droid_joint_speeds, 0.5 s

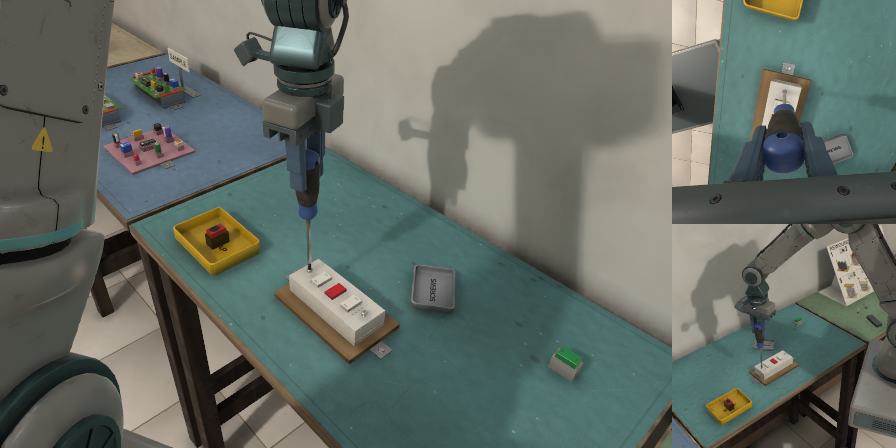R joints -5 26 -3 109 1 45 101, 534 19 215, 1 -1 -100, 98 -17 1, 31. Torso joints 601. Base. Camera -13 -214 589, 75 26 -61, 34 -94 2

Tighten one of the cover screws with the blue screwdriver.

[-0.14, -0.02, -0.18, -0.03, 0.10, 0.07, 0.80, 0.80, 0.000, 0.000, 0.000, 0.000]
